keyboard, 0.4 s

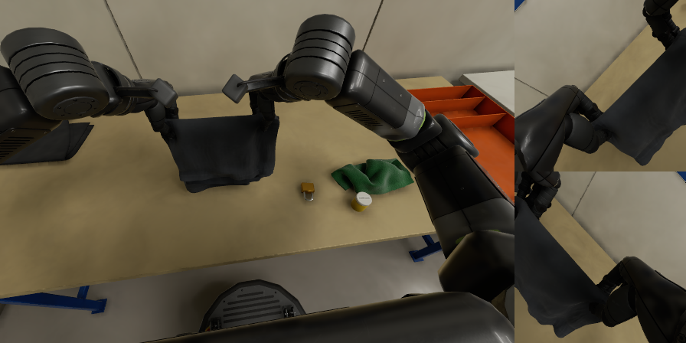R 8 306 364, -5 99 11, -41 -12 90, 4, tips 15 28 124, 21 47 124, 5 46 126, -13 48 122, -28 86 110. L -179 307 341, 3 99 12, -15 12 -98, 4, tips 16 -29 124, 21 -49 125, 5 -48 126, -13 -48 122, -27 -49 109. Base. Head -8 52. Camera 586, 0 81 59, 100 -1 0

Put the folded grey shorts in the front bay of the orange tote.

R> d4 r37 w18 i3 j1 x4 L> d5 r37 w16 i3 l1 x4
